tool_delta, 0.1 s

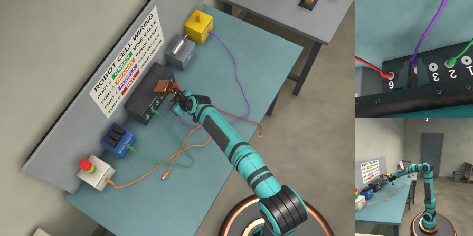R -180 1509 684, -57 70 42, -59 0 -81, 12. Camera 2381, -10 92 37, 99 10 0

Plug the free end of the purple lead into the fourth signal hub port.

R492506502496500496488
